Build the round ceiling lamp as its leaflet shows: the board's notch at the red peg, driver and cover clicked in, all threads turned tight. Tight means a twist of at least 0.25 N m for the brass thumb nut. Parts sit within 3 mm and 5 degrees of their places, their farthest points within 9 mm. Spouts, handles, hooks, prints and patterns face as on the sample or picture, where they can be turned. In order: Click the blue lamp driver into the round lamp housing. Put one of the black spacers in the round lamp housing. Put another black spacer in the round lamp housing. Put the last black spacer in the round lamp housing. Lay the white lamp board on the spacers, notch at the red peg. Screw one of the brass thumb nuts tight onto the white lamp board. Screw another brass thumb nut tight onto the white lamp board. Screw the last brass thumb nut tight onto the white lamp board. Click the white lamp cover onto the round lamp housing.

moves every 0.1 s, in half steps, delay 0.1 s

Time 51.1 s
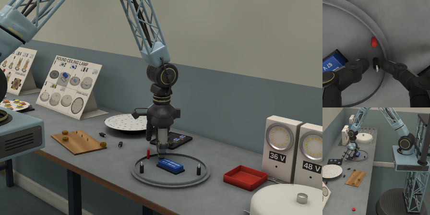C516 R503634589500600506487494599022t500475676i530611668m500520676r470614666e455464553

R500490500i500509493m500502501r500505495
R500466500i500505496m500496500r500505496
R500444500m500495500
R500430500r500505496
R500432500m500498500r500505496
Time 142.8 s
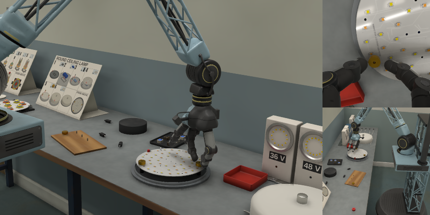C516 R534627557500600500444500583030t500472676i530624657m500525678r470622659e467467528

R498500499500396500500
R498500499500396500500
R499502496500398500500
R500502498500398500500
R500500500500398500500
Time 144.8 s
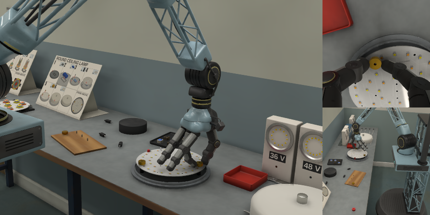C516 R533628556500600500413500451019t500476676i530624658m500518678r470621661e474473505

R498500500500568500500t500513496i500492506m500485494r500492506
R498500500500580500500i500492506r500492506
R498500500500594500500i500492506r500493505
R498500500500602500500i500492505r500493504
R498500500500606502500i500492505
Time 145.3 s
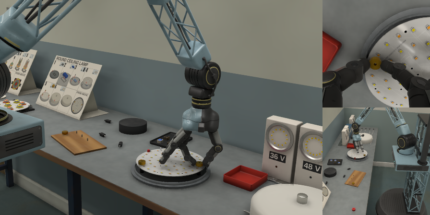C516 R533628557501600500402501522017t500477676i530611668m500517677r470610669e472470513

R498500500500606502500i500492505r500495503
R498500500500606500500i500492505r500493504
R499498502500608500500i500492504
R498500500500608500500
R499500502500608502500
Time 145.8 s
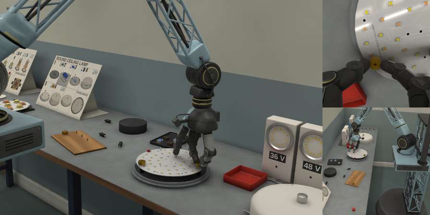C516 R534628557501600500464500593017t500477676i530599675m500517677r470601674e468468526

R499498502500608502500i500497501r500498501
R499500502500610500500
R499500502500612500500
R499500502500612500500
R500500500502612500500
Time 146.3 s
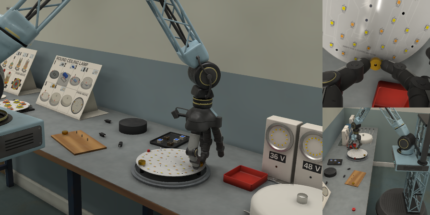C516 R534628556500600500561500579017t500478676i530595676m500518677r470599675e465467540

R500498500502610500500
R500500500500608500500
R502500500500606500500
R500498500500606500500
R500500500500606500500e482514558
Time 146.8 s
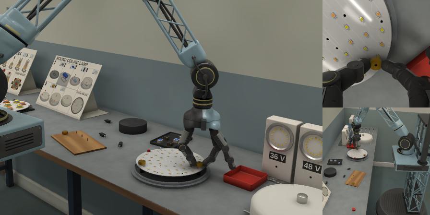C516 R534628556500600500598500481017t500478676i530595676m500518678r470599675e460470556

R500500500500604500500
R500500500500602500500
R500500498500602500500
R500500498500602500500
R500500498500600500500
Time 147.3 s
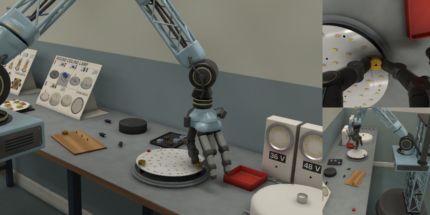C516 R534628556500600500548500412017t500478676i530595676m500519678r470599675e457473567

R498500499500600500500
R498500499500598500500
R498500499500596500500e484530553
R498500499500596500500
R498500500500594500500
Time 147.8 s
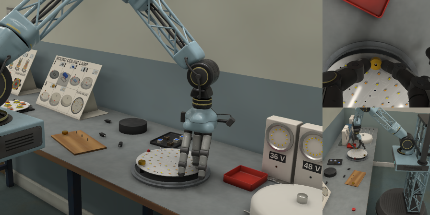C516 R534628556500600500459501409017t500478676i530595676m500518677r470599675e453479580

R498500499500592502500
R498500499500592502500
R496500501500586500500
R498500500500554500500
hold
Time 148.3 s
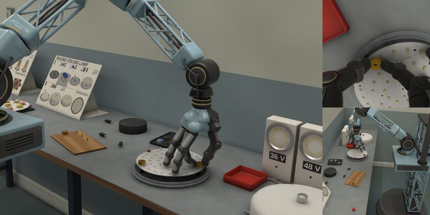C516 R534628556501600500405501468017t500478676i530595676m500518677r470599675e449487591

R498500499500502502500
Rt500510496i500499500m500487495r500498500
Rt500509497m500489496
Rt500507498m500491497
R498498500t500503499i500501500m500497499r500501500
R498496500500496500500t500500499m500501500r500502500
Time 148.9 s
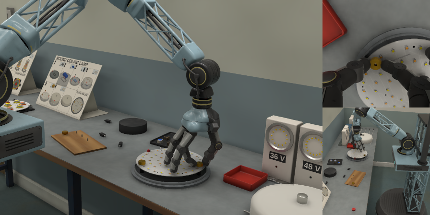C516 R534628556500600500404500471018t500477676i530594676m500518678r470597675e449488592

R498494500500484500500t500500499
R498492500498468500500t500500499m500501500
R500494498498442500500t500499500m500501500e501482481
R500496498500420498500t500497500m500503500
R501498498500410500500t500496500i500510495m500505500r500508495
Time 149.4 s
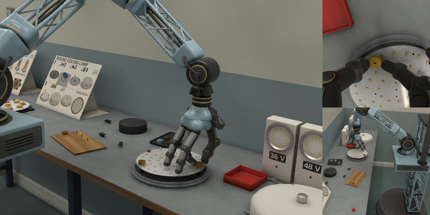C516 R533627556500600500419500442021t500476676i530595676m500520678r470598675e449485590

R502498500500408500500i500519490m500505500r500515491
R502500501500406500500i500520488r500516490
R502500500500404500500i500515490r500516489
R502498500500402500500i500506495r500512491e512476458
R500500500500402500500i500506495r500508493
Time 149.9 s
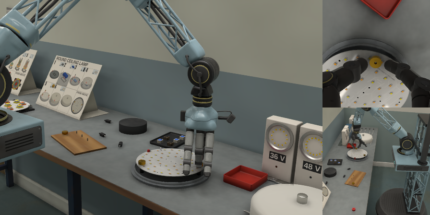C516 R534627556500600500493500400030t500472676i530616665m500525678r470618663e453477578

R500498500500402500500i500505496r500504496
R502498500500402500500r500504497
R502500501500400500500i500505496r500503497
R500500502500398500500i500505495r500503497
R500500502500398500500
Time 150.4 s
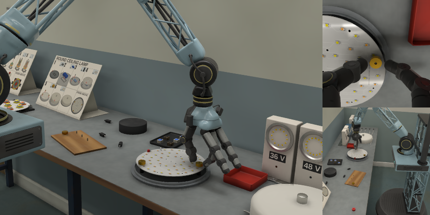C516 R534627556500600499576500436030t500472676i530621660m500525678r470623658e456472565

R500498502500398500500i500504496
R500500502500396500500i500503497
R498500500500394500500i500503497
R500498500500394500500
R499498502500394500500i500503497
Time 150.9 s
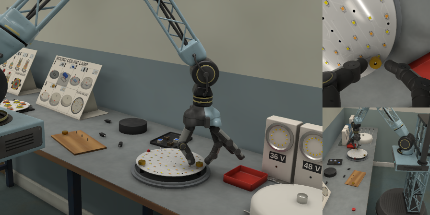C516 R534627556500600499593500537030t500472676i530619662m500525678r470624657e461468549

R499500502500394500500i500503497
R498500500500394500500i500506494
R498500500500394500500
R498500500500394500500
R498500500500392500500e514500455
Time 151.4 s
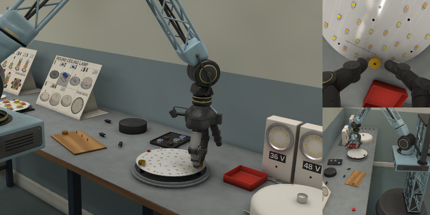C516 R534627557501600500528500596030t500472676i530618662m500525678r470624657e464466538

R498500500500392500500
R498500499500394500500
R500500498500394500500
R500500498500394500500
R498500500498394500500
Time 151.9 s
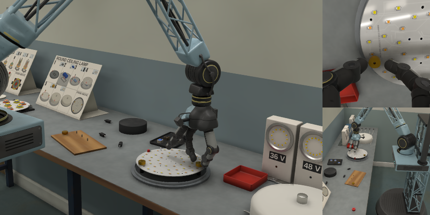C516 R533627557501600500434500575030t500472676i530619662m500525678r470624657e468467525

R498500499498394500500
R500500498500396500500
R500500498500398500500
R500500498500398500500
R500500500500404500500
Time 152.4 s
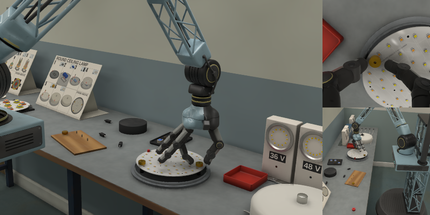C516 R533627557501600500401501486030t500472676i530619662m500525678r470624657e472470511

R500500498500440500500
hold
hold
hold
R502508500t500501500m500499500
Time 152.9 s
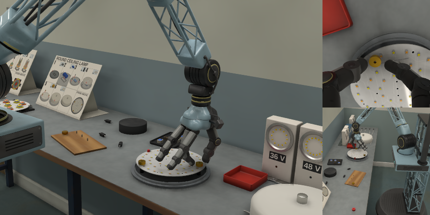C516 R533627556501600500412500452030t500472676i530619662m500525678r470624657e474472504

R500512500t500505500m500496500e511512493
R500510500
Rt500505500m500496500
Rt500499500m500496500
Rm500496500
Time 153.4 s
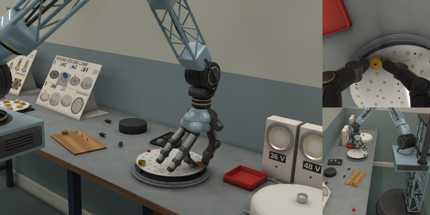C516 R533628557501600500412501452022t500476676i530619662m500521678r470624657e475474503

Rm500496500
R500500500500504500500t500506498i500505496m500495498r500499501
R500500500500530500500t500510497i500501499m500491496r500493506e500500502
R500500502500556500500t500507498i500496503m500494497
R500500502500570500500t500506498i500493506m500493497r500492506
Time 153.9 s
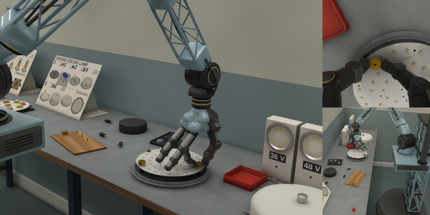C516 R533629556501600500406500466018t500476675i530619662m500518677r470621660e475474504

R498498500500582500500t500507498i500494505m500491497r500492506
R498498500502594500500t500508498i500496503m500489496r500492506
R500500502502600500500t500510497i500496503m500488495r500492505
R500500502500602502500t500511497m500487495r500492505
R500498502500604502500t500512496m500486494r500492505
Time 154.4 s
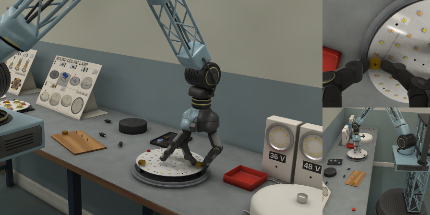C516 R534629557501600500412500547018t500476676i530610669m500517677r470608669e472470514

R498498500500606500500i500499501r500492505
R498498500500606500500t500511496r500493504
R500500502500608500500
R500500502500608502500
R500498502500608502500
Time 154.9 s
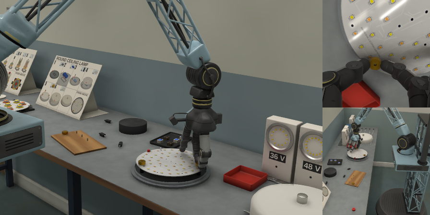C516 R534629557500600500492500600017t500477675i530607671m500517677r470599675e468468528

R500498502500608500500
R500500502500606500500
R500500500500606500500r500498500
R500498500500608500500
R500498500500608500500r500498501
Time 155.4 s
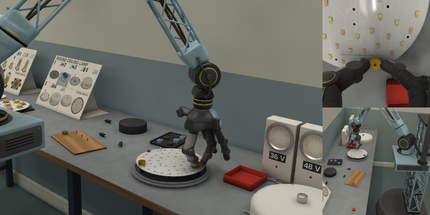C516 R534629556500600500585500552017t500477675i530607671m500517677r470596675e464468544

R500500500500608500500
R500500500502608500500
R500498500500606500500
R500498500500604500500e482514558
R498500500500602500500
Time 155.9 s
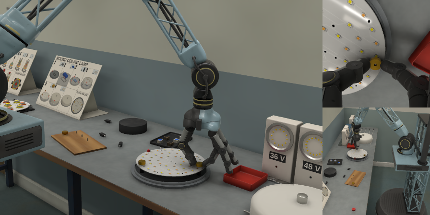C516 R534629556500600500594500465017t500477675i530607671m500517677r470596676e461470554

R498500500500602500500
R498500500500602500500
R500498500500600500500
R498500499500598500500
R498500500500598500500
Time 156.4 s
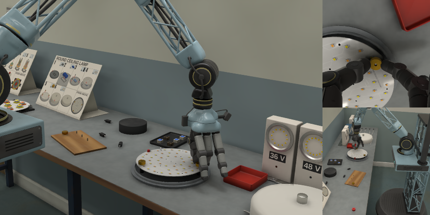C516 R534629556500600500526500403017t500478675i530607671m500518677r470596676e457474568

R498498500500598500500
R498500500500596500500
R498500500500594500500
R498500500500594500500
R498500500500594502500e484534551
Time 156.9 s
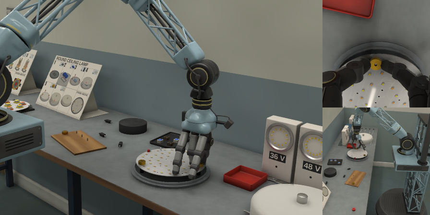C516 R534629556501600500440501420017t500478675i530607671m500518677r470596676e453480581

R498500500500588502500
R498500500498554500500
R498498500500520500500
R498500499500502500500
hold
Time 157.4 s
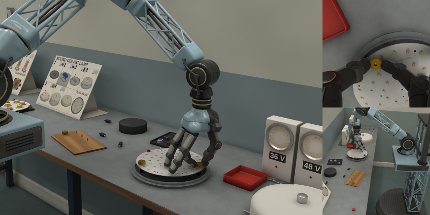C516 R534629556500600500408501461017t500478675i530607671m500518677r470596676e450486589

R498498500t500507498i500501499m500489496r500499500
Rt500503499m500496499
R500494500500496500500t500500499i500501500m500501500r500501500
R500492500500484500500t500499500r500501500
R500490498500466500500m500501500
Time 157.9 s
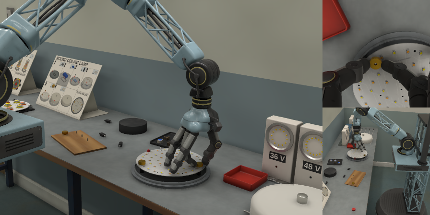C516 R533628556500600500409501458019t500477675i530605672m500519677r470596676e450486589

R500494498500440500500t500499500
R500498498500420500500t500497500i500502499m500504500r500503498
R502500500498408500500i500510493m500505500r500515491
R502498500500406500500t500497500i500512491r500520487
R502500500500404500500i500511491m500503501r500516490
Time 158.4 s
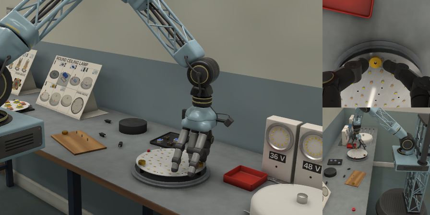C516 R534627556500600500455500411026t500474675i530612668m500523677r470604671e452480581

R502498500500402498500i500509493r500513491
R502500501500400498500t500499501i500509492r500509493
R500498500500400500500i500509492r500507494
R500500500500400500500i500505496
R502498501500400500500i500505496r500503498
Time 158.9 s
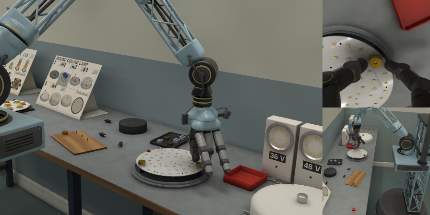C516 R534627556500600500544500410030t500472676i530621661m500525678r470623658e455473568

R500498502500398500500
R500498502500396500500
R500500500500396500500
R500500502500396500500i500502498
R500500502500396500500
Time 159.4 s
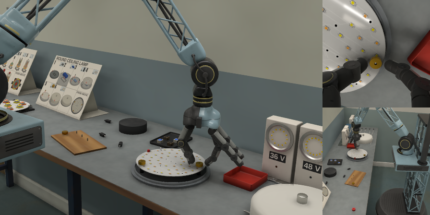C516 R534627556500600500599500486030t500472676i530623659m500525678r470625657e459469554

R499500502500396500500
R498500500500396500500
R498500500500394500500
R500498500500392500500
R500498500500392500500i500503497
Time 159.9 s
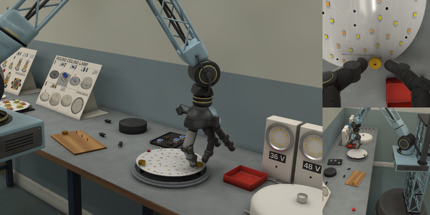C516 R534627557500600500566500575030t500472676i530623659m500525678r470625657e463467541

R498500500500392500500e512500458
R498500500500392500500
R498500500500394500500
R498500499500396500500
R498500500500396500500
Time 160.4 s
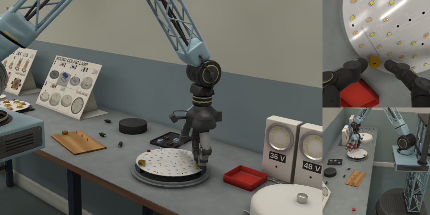C516 R534627557500600500471500596030t500472676i530622659m500525678r470625657e467467528

R498500500500396500500
R500500498500396500500
R500502498500396500500
R500500498500396500500
R498500499500396500500
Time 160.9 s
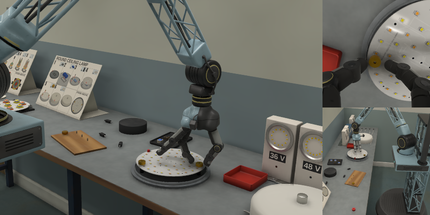C516 R533627557500600500404500529030t500472676i530622659m500525678r470625657e471469515

R498500499500398500500
R500502498500404500500
R501500498500438500500
R500500500
R499500502500498500500
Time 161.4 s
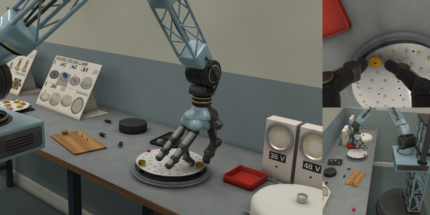C516 R533627556500600500411500455030t500472676i530622659m500525678r470625657e474473503

hold
Rt500502500i500502498m500498500
R500504500t500506500m500495500
R500510500m500495500
R500510500t500506500m500495500
Rt500501500m500495500
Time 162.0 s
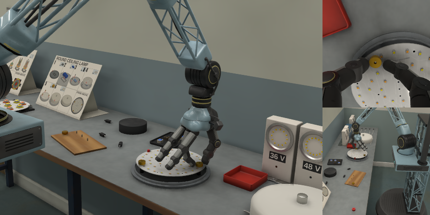C516 R533628557500600500411500455022t500476676i530621660m500521678r470625657e475474503

Rt500504498m500495498
Rt500508497i500499500m500490496r500496503
Rt500513495i500495504m500484493r500492507
R498500499500504500500i500493506
R498500500500538500500t500513496i500494504r500492506
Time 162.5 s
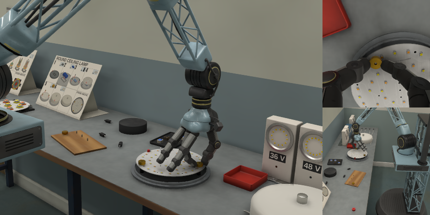C516 R533629557500600500411500455017t500478676i530615665m500518677r470620661e475474503

R498500500500578500500i500496503r500492506
R498500500500598500500i500496503r500492506
R498500500500604500500i500494504r500492505
R498500500500606502500i500497502r500494504
R497500503500608502500
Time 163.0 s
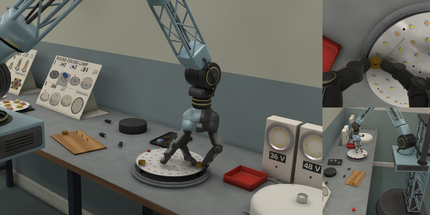C516 R534629557501600500404501529017t500478676i530607671m500518677r470607671e472471512

R497500503500608500500i500499500r500496502
R497500503500606500500
R497500503500606502500
R497500503500608502500i500495502r500497502
R497500503500612500500i500494503r500496502
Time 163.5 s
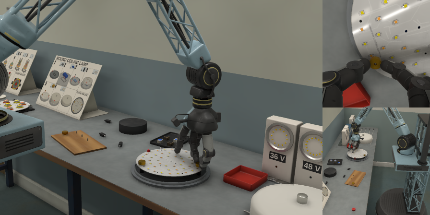C516 R534629557500600500472500596017t500477676i530605671m500517677r470602673e469468526

R497500503500612500500i500494503r500497501
R499500502502612501500i500494503
R499500502502612501500r500498501
R499500504500612500500i500496502r500496501
R499502504500610500500
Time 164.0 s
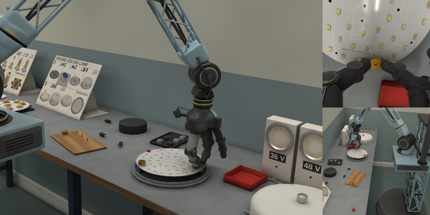C516 R534629556500600500568500573017t500478676i530596676m500518677r470598675e465468539

R499500504502608500500
R499500504502606500500e484508558
R501502504500606500500
R501500504500606500500
R500500502500606500500
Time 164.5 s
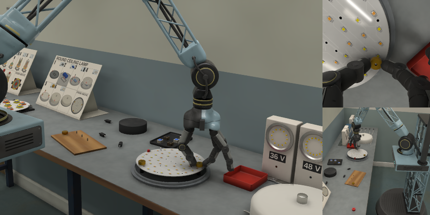C516 R534629556500600500598500482017t500478676i530595677m500518678r470595676e461469554

R500500502500606500500
R500500502500604500500
R500500502500600498500
R500500502500568498500
R500500502500530498500
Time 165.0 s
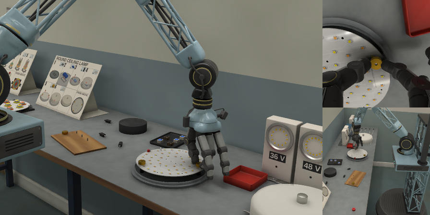C516 R534629556500600500545500411017t500479676i530595677m500519678r470595676e457473567

hold
R502500500500500500500
hold
Rt500509497m500485495
Rt500504499m500494498
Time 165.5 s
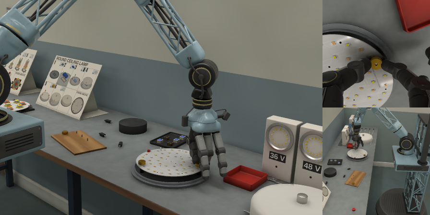C516 R534629556500600500540500408017t500479676i530595677m500519678r470595676e456474568

Rt500499500m500501500
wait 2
Rt500499500m500501500
Rt500498500i500502499m500502500r500502499
Rt500495500i500509496m500505500r500509496
Rt500494500i500517491m500504500r500515492
Ri500520487r500517490
Rt500496500i500517488r500516490
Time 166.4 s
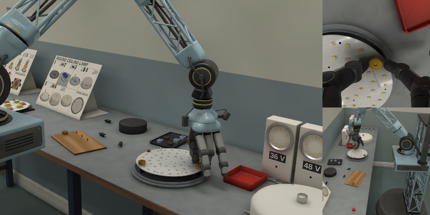C516 R534629556500600500539500408029t500473676i530607671m500525678r470606670e456474568

Ri500511491r500512492
Rt500498499i500508493r500510492
Ri500505495r500507494
Rt500501500i500504497
Rt500500501m500499500
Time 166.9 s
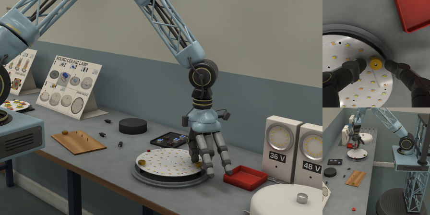C516 R534629556500600500539500408032t500470675i530622658m500525678r470622659e456474568

Rt500504501m500495500
R500500498t500505500
Rt500505500m500495500
Rt500506500m500495500
Rt500505500m500495500
